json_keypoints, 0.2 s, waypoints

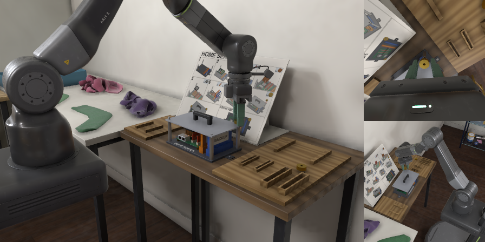R 618 -120 104, 1 0 -100, -51 -86 0, 33. Base. Camera -114 -820 446, 56 76 -32, 80 -60 -2
{"arm": {"points": [617.2, -120.7, 224.0, 631.5, -97.7, 104.1, 604.2, -143.3, 103.9]}, "base": [0.0, 0.0, 0.000]}

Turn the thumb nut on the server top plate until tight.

{"arm": {"points": [617.3, -120.5, 224.4, 608.9, -95.3, 104.4, 627.7, -145.0, 104.4]}, "base": [0.1, -0.4, 0.000]}
